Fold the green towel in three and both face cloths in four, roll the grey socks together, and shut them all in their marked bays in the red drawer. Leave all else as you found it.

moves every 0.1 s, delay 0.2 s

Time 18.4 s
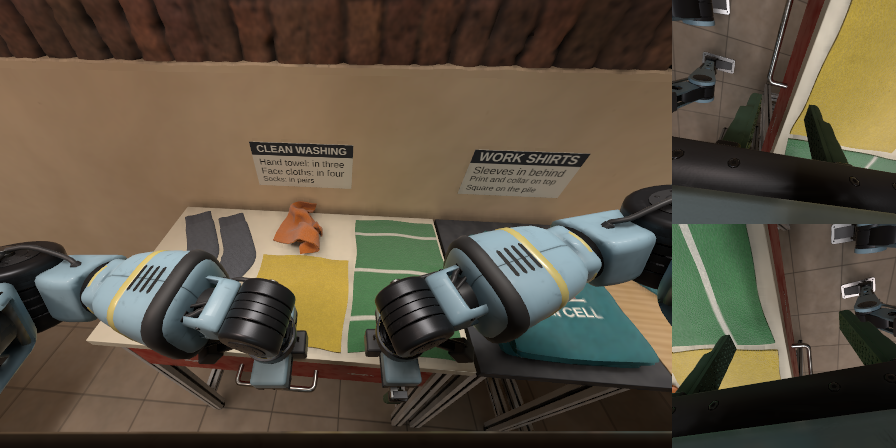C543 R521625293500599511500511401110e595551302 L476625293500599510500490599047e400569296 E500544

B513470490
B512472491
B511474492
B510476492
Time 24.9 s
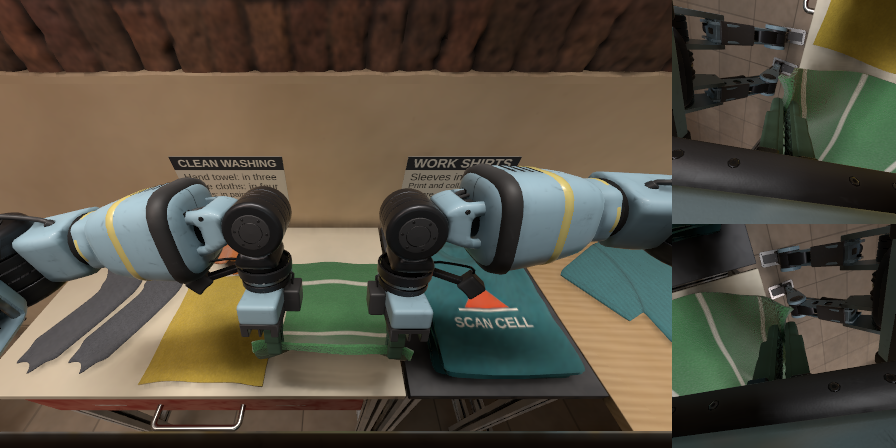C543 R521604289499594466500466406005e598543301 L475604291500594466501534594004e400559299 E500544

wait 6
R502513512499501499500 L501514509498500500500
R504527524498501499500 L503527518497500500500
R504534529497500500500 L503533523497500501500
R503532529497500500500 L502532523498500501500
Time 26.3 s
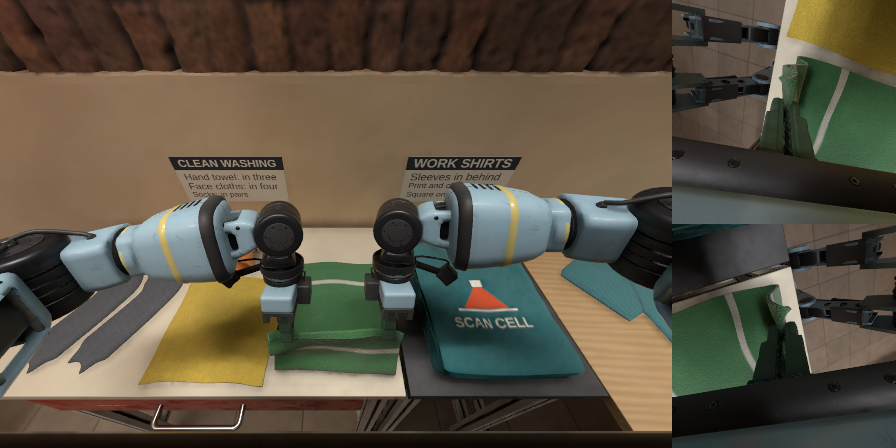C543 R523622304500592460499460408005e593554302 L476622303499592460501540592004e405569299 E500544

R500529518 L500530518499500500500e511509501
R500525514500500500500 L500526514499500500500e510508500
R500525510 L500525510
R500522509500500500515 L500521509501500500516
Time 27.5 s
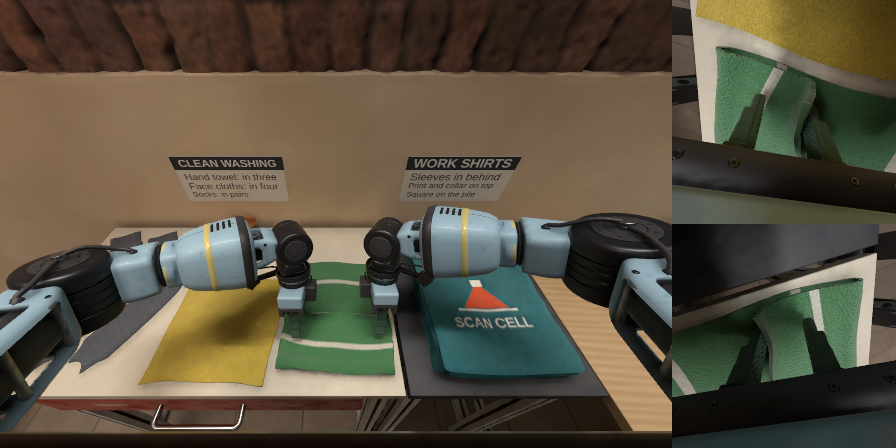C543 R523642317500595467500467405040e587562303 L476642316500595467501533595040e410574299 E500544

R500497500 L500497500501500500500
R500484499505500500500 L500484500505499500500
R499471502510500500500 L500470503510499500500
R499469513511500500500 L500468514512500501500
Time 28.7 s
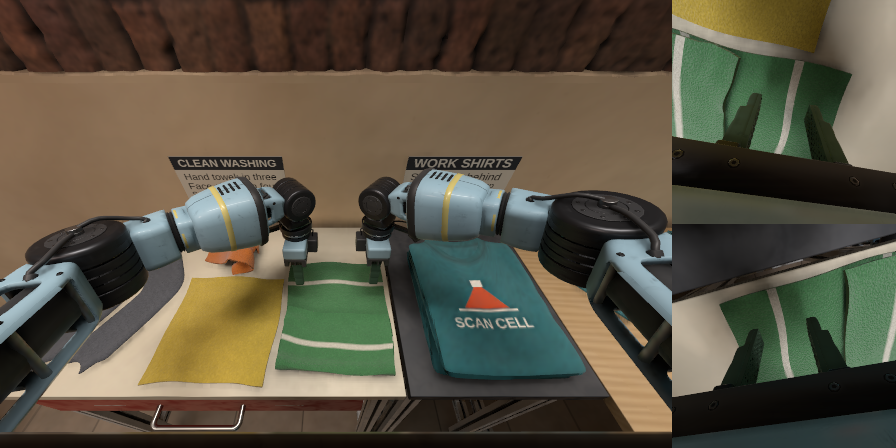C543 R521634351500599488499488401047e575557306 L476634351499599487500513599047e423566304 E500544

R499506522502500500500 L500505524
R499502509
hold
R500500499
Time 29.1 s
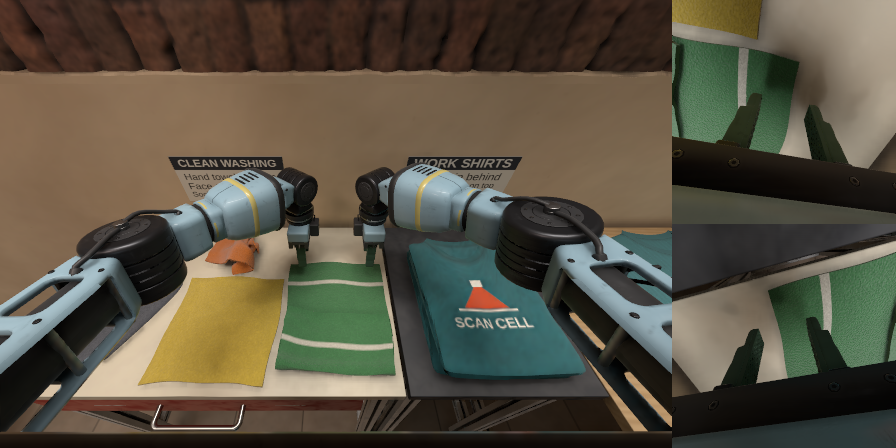C543 R521637361500599490499490401047e565560307 L476636361499599490500510599047e433566305 E500544

hold
hold
R495511497 L498512498
R491521494 L496522496499501499500
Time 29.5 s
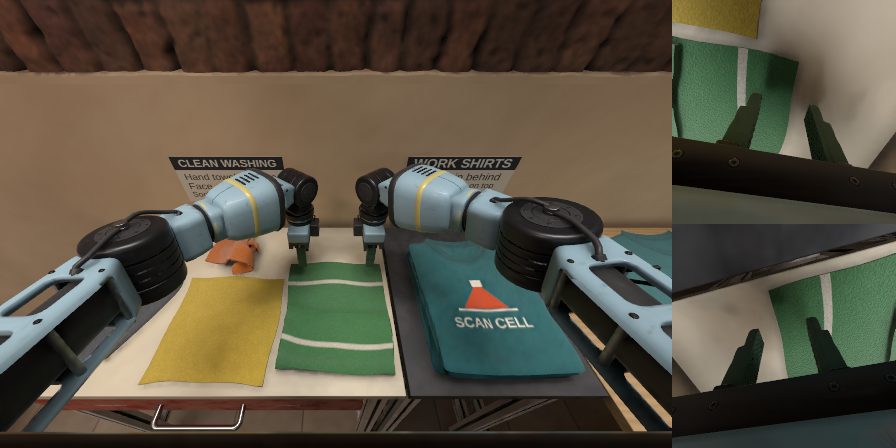C543 R521637361500600490499490400047e565560307 L476636361499600490500510600047e433566305 E500544

R492525495499500500500 L496525496
R497518499500500500489 L499518499500500499488
R500511497 L501511497
R501505495500500500482 L500505495500500500481
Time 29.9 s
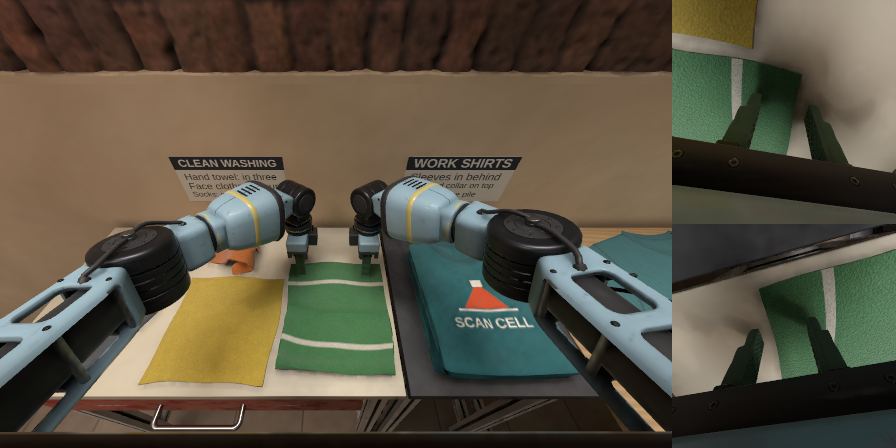C543 R518645359500599490500490401041e561565306 L475645360500599489501511599043e434571304 E500544

R501501494 L500503493
R500501494500500500490 L499502493500500500490
R500502494500500500490 L500503493500500500490
R500502495500500500493 L499503494500500500493
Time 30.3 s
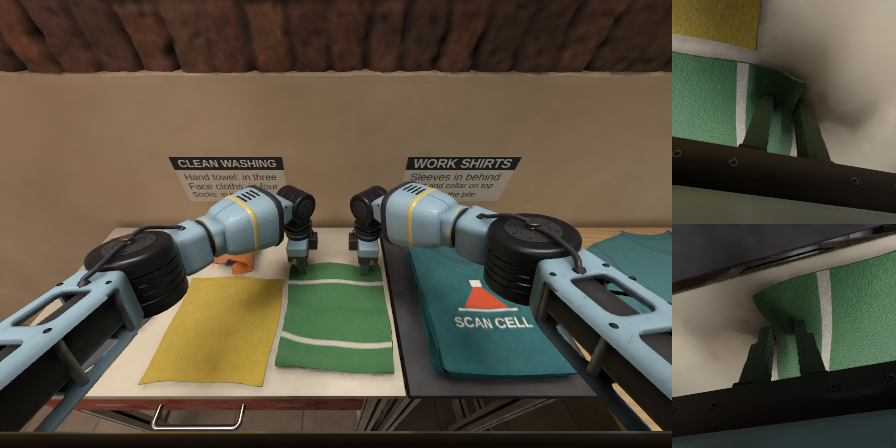C543 R518646357500599490500490401017e563566306 L475646358500599489501511599017e432571304 E500544

R500502494500500500493 L500503494500500500493
R500503494 L499504495
L499504496
Le499498501
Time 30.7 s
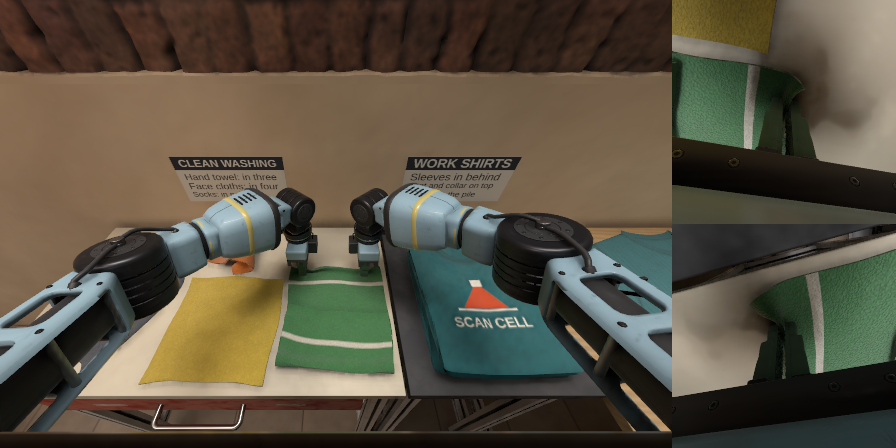C543 R518646355500600490499490400005e566565306 L475646356500600490501510600006e429572304 E500544

R501502499499500500490
hold
hold
hold
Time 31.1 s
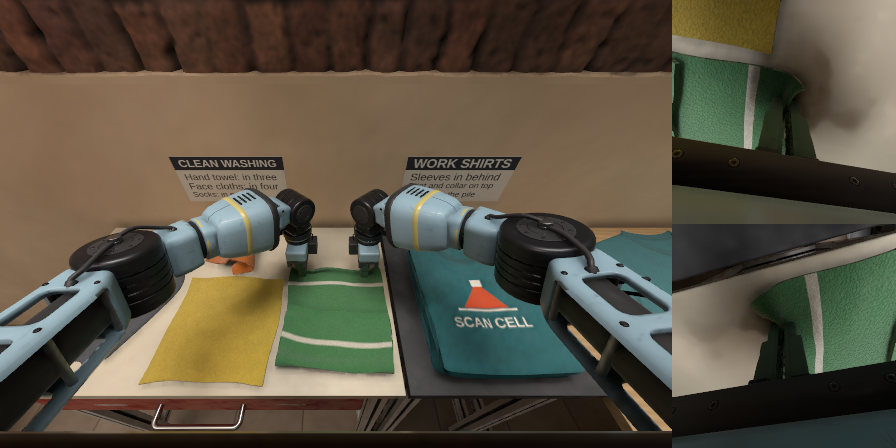C543 R518646355500599489500489401004e566565306 L475646356501600490501510600006e428571304 E500544

R501489495503500500500 L499490494502500501500
R501475489506500500500e528477503 L499477488505500501500
R501467484508500500500 L499468484508500500500
R501468479508500500500 L499469479508500499500
R501470474508500500500 L499471473508500500500
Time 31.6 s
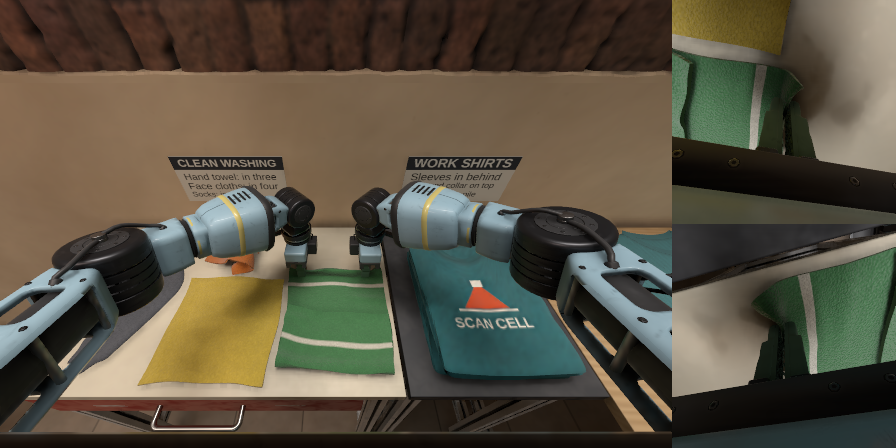C543 R518639351500600496500496400004e576557306 L475639352500600495501505600005e418567303 E500544

R501471469508500499500 L500472469508500500500
R502476464509500499500 L500477464509500500500
R502483461510500500500e520483494 L499483461509500500500e477492493
R502493458510500500500 L499492458509500500500e481496493
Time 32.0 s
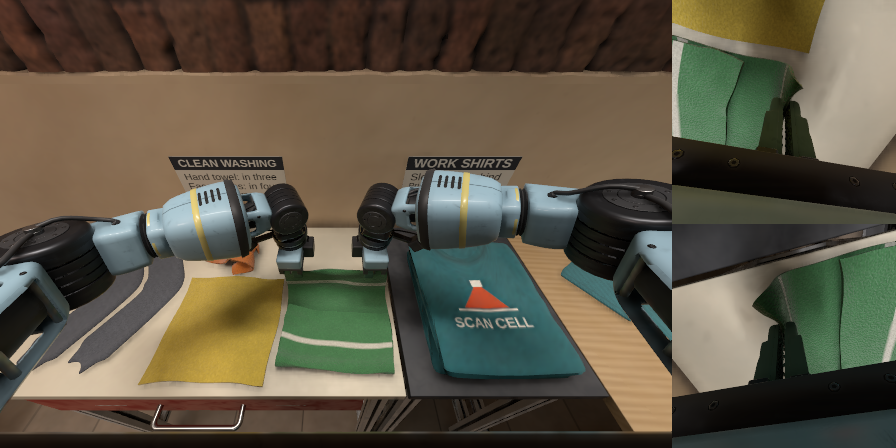C543 R519627339500600508500508400004e588549304 L475627340500600509501491600005e406563300 E500544

R502502458509500499500 L499501458509500500500
R501510460508500499500 L499511460508500500500
R501515464508501499500 L499515464507499500500
R502520468507501499500 L499520468506499501500
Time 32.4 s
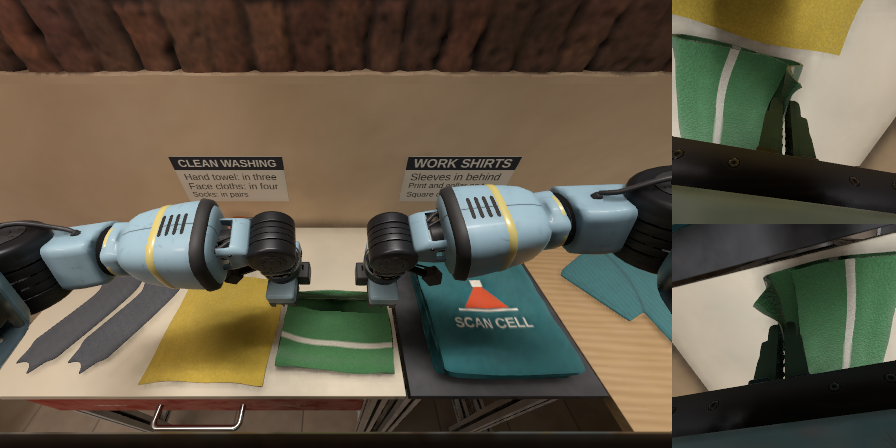C543 R519624321500597523500523403004e592547303 L475624323501597523501477597005e399564297 E500544

R502523471506500499500 L499523471506500501500
R502524475505500500500 L499524475504500501500
R501524479504500499500 L499523479503500501500
R501523483502500499500 L499523483
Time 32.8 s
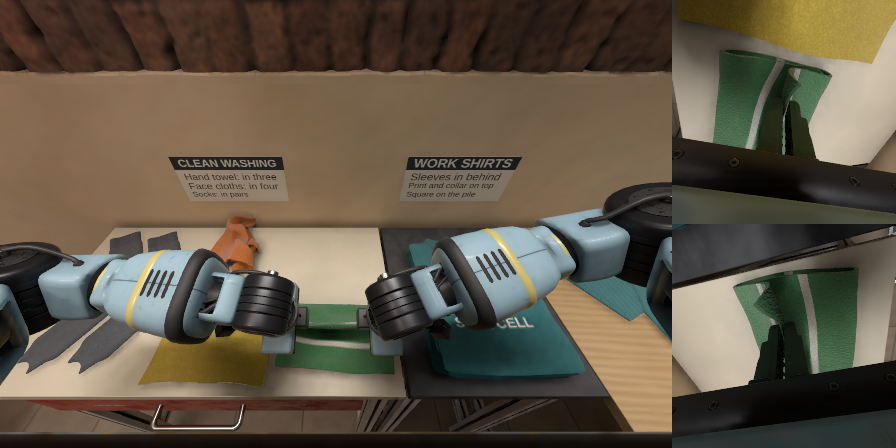C543 R519631309500595531499531405004e591552303 L475631310501595531501469595005e399569295 E500544

R502521487500500499516e494514499 L499521487500500500515
R502513491498500499500 L499514491498500500500
R500505494496500500528 L499505494495500501528
R499501495494500500500 L500500496494500501500
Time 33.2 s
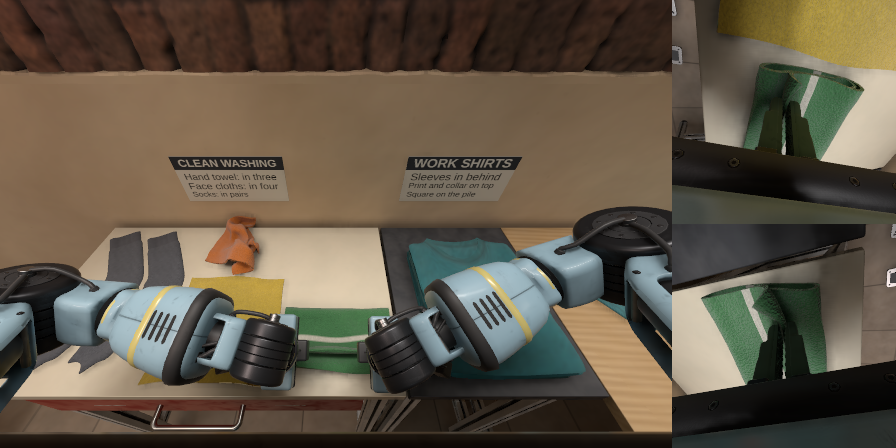C543 R520641300500594534499534406019e589561302 L475641302501594534500466594019e399577292 E500544

R500500496494500500500 L501499497495500500500
L501500497497500500500
hold
R500500500
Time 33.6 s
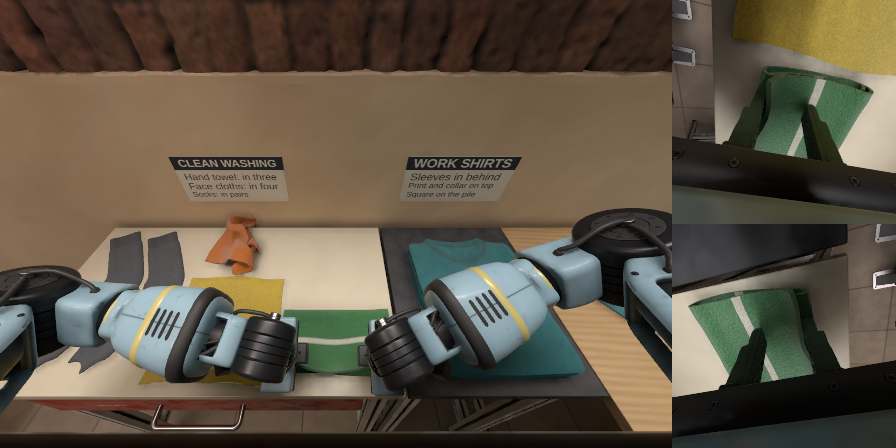C543 R520641299500596527499527404040e589560302 L475641300501596527501473596040e399576293 E500544

hold
R500497500498500500500 L500498500499500500500
R500483501494500500500 L499484501494500500500e499486506
R500470505490500500500 L499470505490500501500e498477509
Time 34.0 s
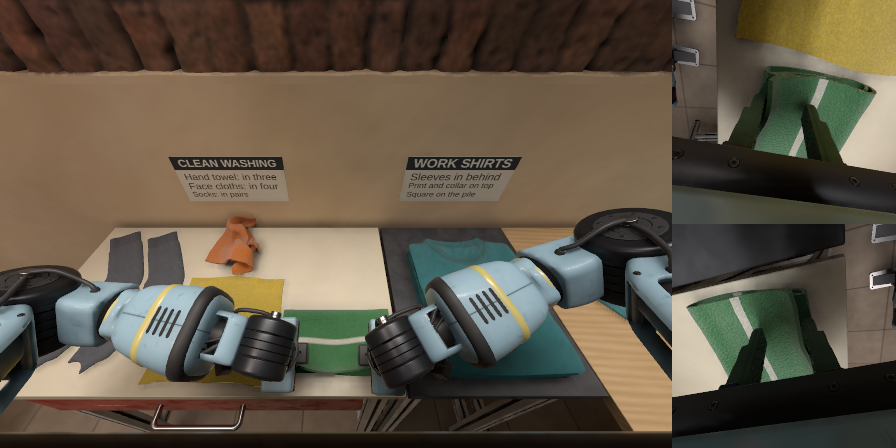C543 R520641298500597525499525403040e590560302 L475641300501597526501474597040e399576293 E500544

R498471521488500500500 L498471521488501501500
R496481538488500500504 L496481538488501501503
R495491551489501500500 L495492552489501500500
R495497558491501500500 L495498558491501500500
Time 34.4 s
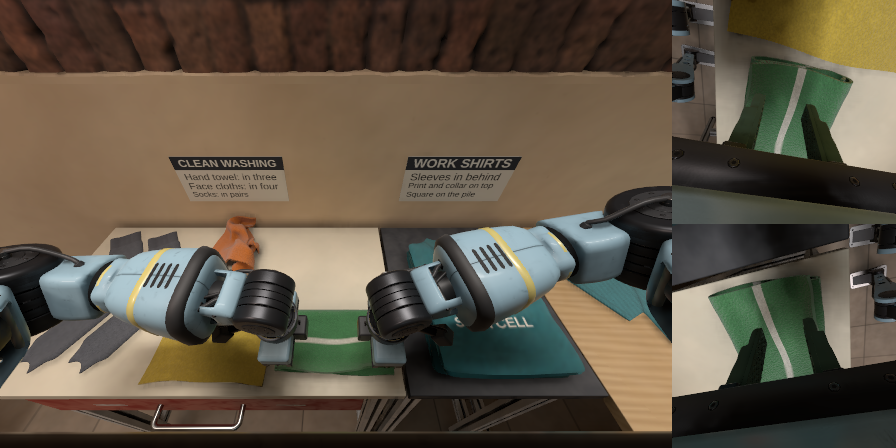C543 R519631305500599512499512401040e592552303 L475631306500599512501488599040e399569296 E500544

R495500559492501500500e481501506 L495500559492501500500
R495501558492501500503e475503507 L496500558492501500504
R495500555493501501500e471506507 L496499555493501501500
R496501550493500501500e468509507 L496501550494501501500
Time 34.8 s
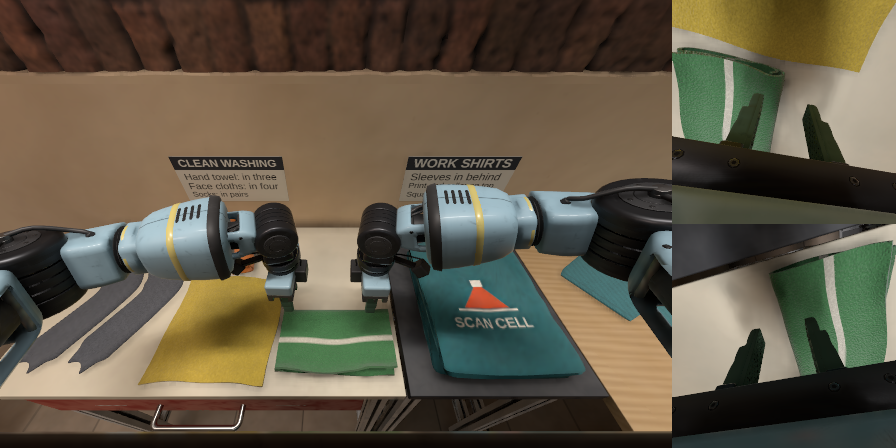C543 R517630329500600498497498400047e587551304 L472630330500600498503502600047e402565299 E500544

R498500537495500500500 L497500537496500500500
R499501517 L498501517
hold
L500500499
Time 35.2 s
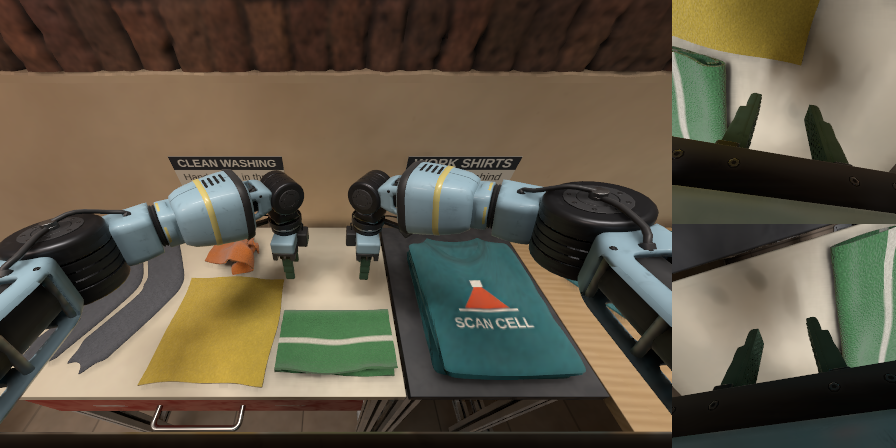C543 R515630347500599488497488401047e574554307 L471630348500599488503512599047e415563303 E500544

hold
hold
hold
R500501501 L500500501
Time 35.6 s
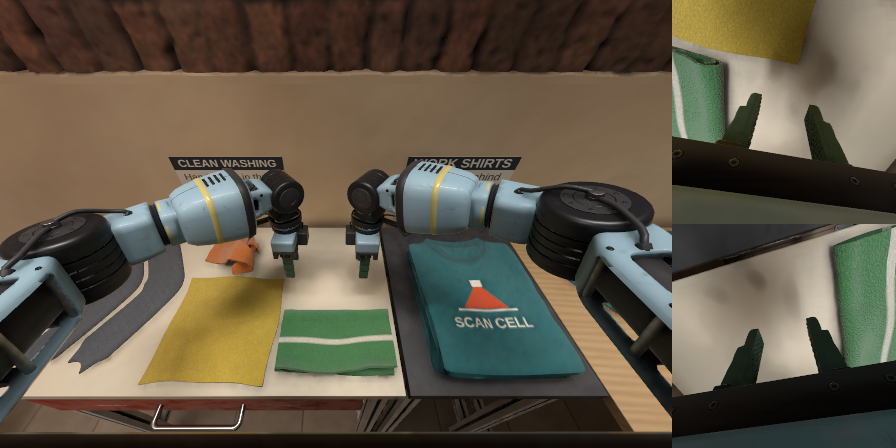C543 R516630347500599489497489401047e574554307 L471630349500599489503511599047e415563303 E500544

hold
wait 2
B500501500
B500505500
B500510500
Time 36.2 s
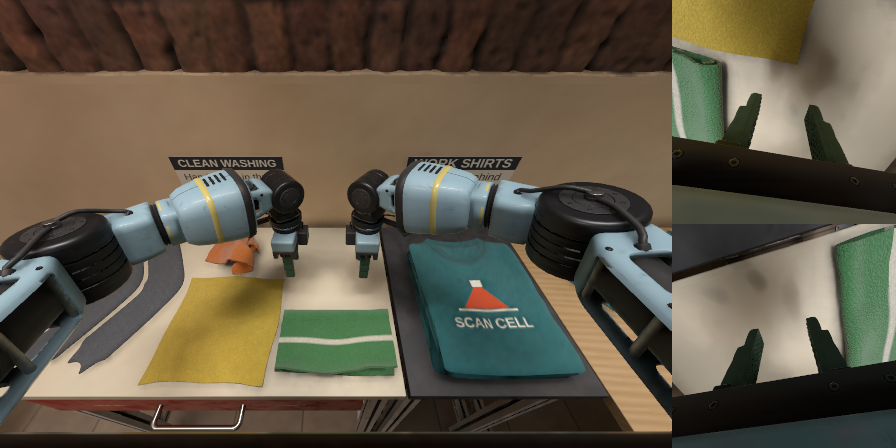C543 R516630348500599489497489401047e573554307 L471630349500599489503511599047e415563303 E500544

B500514500
B500519500
B500523499
B501527499
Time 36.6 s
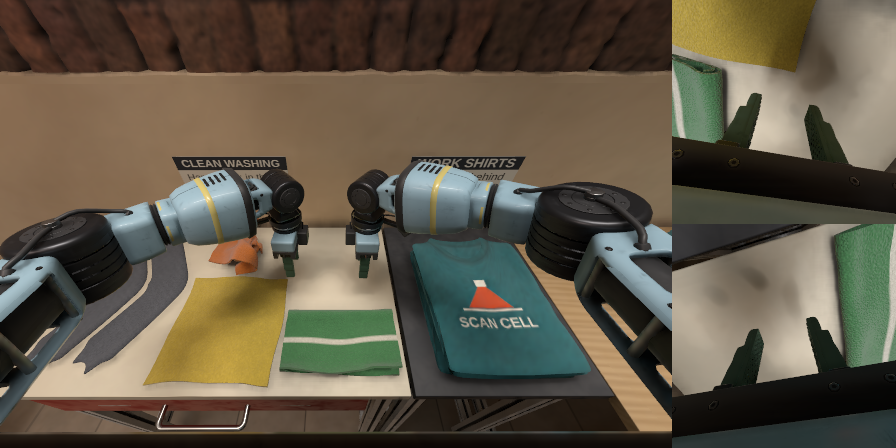C543 R515630348500599489497489401047e573554307 L471630349500599489503511599047e415563303 E500544

B501530499
B501533500
B500535500
B500536499
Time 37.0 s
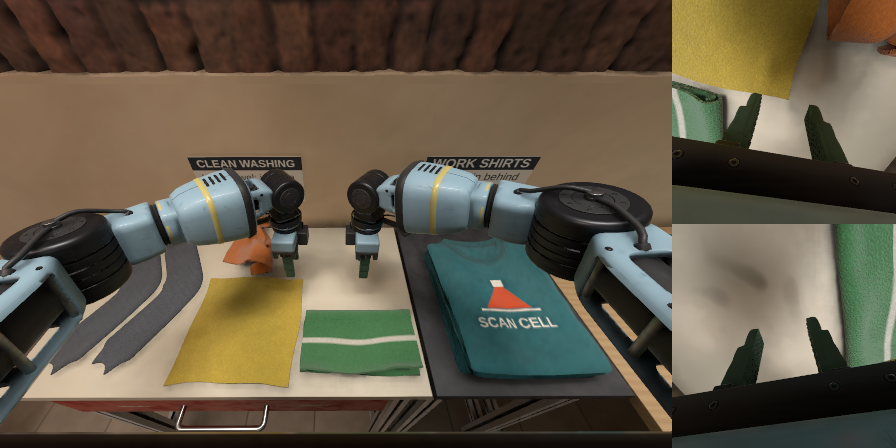C543 R515630348500599489497489401047e573554307 L471630349500599489503511599047e415563303 E500544

B501537499
B501537499
B501537499
B500536499
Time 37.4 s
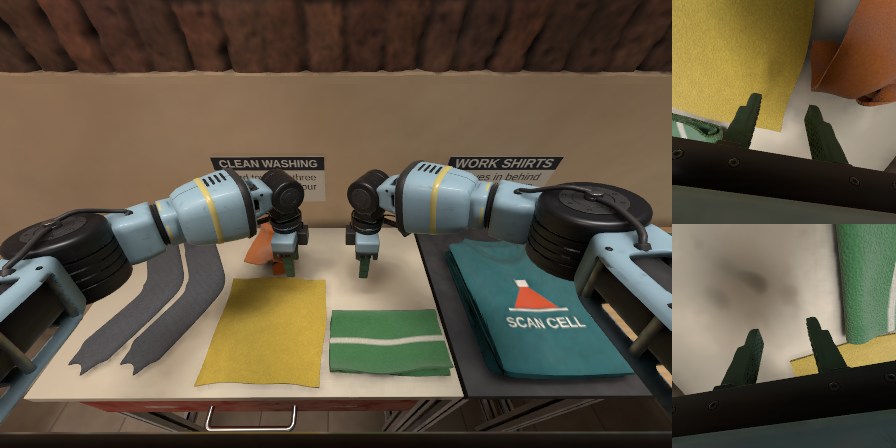C543 R516630348500599489497489401047e572554307 L471630349500599489503511599047e413563304 E500544

B500534500
B500531500
B501528500
B501524499
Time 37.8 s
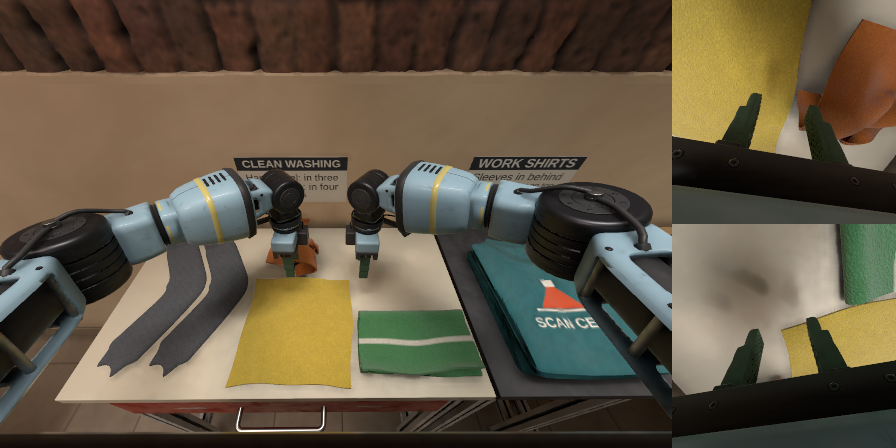C543 R516630348500599489497489401047e572554307 L471630349500599489503511599047e414563304 E500544

B500520499
B500516500
B500511500
B500506500
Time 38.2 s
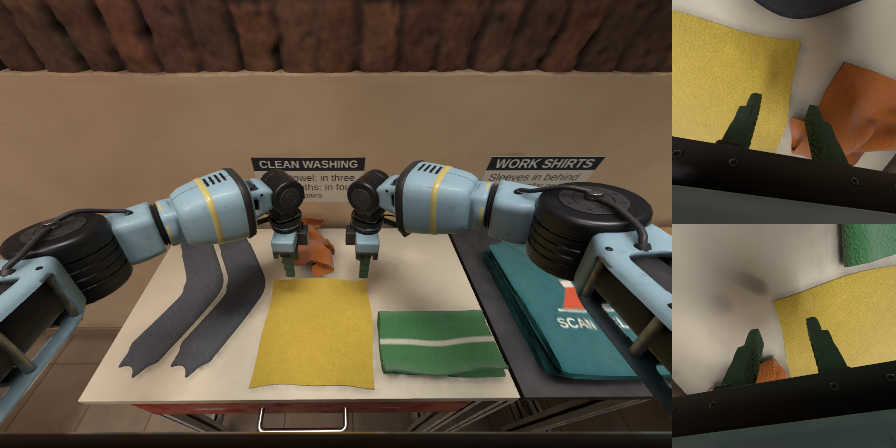C543 R516630348500599489497489401047e574554307 L471630349500599489503511599047e415563303 E500544

hold
hold
hold
hold
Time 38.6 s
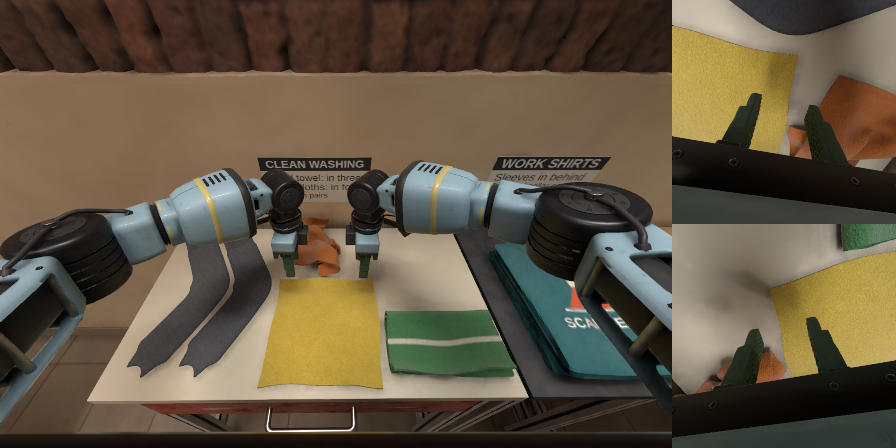C543 R516630348500599489497489401047e574554307 L471630349500599489503511599047e415563303 E500544

hold
R497513498 L498513498
R495525496 L496525497
R494530495 L495531496
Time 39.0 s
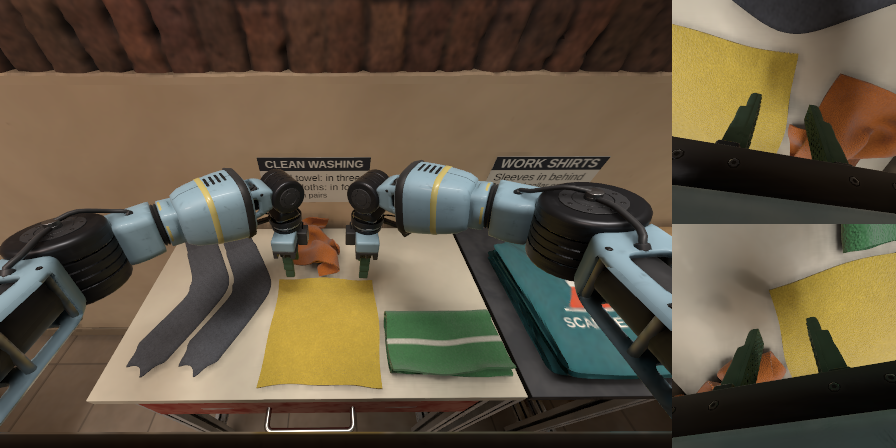C543 R516630348500599489497489401047e573555307 L471630349500599490503510599047e415564303 E500544

R494526498501500500500 L496527498
R497523499 L498524498
R499519499500500500488 L500519499501500500488
R500511497 L500511497
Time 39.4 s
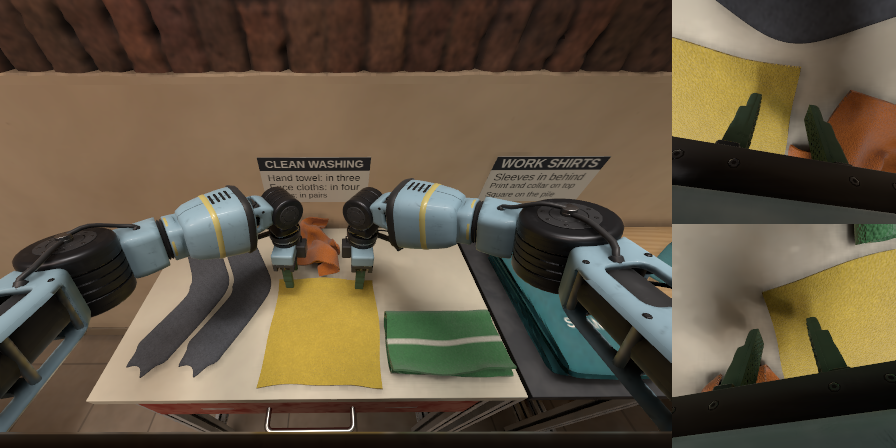C543 R513643346500599489497489401047e570562306 L469642347500599489503511599047e416570301 E500544

R500505495500500501484 L499504495500500500479
R500502493 L499503493
R500502493500500500490 L499503494500500500490
R500502493500500499490e502497501 L499503493499500500490
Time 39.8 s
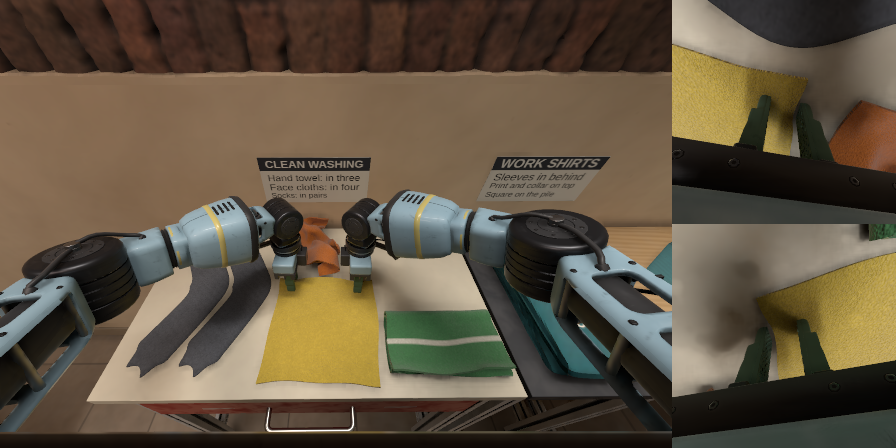C543 R513646345499599489497489401024e570564306 L469646347500600490503510599024e415572301 E500544

R501503495500500499493 L499503494500500500493
R500503495500500500493 L499504493500500500493
R501503495 L499504494500500500493
R501504495 L499504496
